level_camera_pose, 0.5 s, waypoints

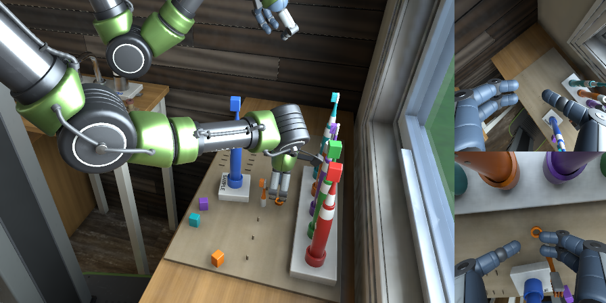R 134 583 628, 0 100 0, -25 0 -97, 26, tips 0 -22 130, 12 21 131, -12 21 131. L 127 275 843, 29 90 34, 52 15 -84, 33, tips 0 25 129, 12 -25 130, -12 -25 131. Base. Camera 623, 1 60 80, 100 -1 0
R533646407500600500475500403026t500500500i500500500m500500500 L532569461529590534552515416033t500500500i500500500m500500500 B500500500

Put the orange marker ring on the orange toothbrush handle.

R533651405500600500483500401026
